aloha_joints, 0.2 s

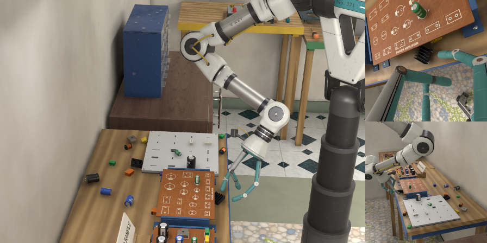R joints 46 46 -125 124 -13 -87 -59, 360 -166 16, 60 -12 -79, -79 7 -61, 62, tips 0 45 164, 29 17 200, -29 17 200. Torso joints 523. Base. Camera 1498 844 1033, -61 -65 -45, -74 67 2
[0.797, 0.798, -2.174, 2.163, -0.229, -1.515, -1.030, 0.35, 0.000, 0.045, 0.164, 0.029, 0.017, 0.200, -0.029, 0.017, 0.200, 0.523, 0.000, 0.000, 0.000]

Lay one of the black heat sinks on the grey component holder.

[0.790, 0.794, -2.175, 2.150, -0.239, -1.515, -1.036, 0.35, 0.000, 0.045, 0.164, 0.029, 0.016, 0.199, -0.028, 0.016, 0.199, 0.523, 0.000, 0.000, 0.000]
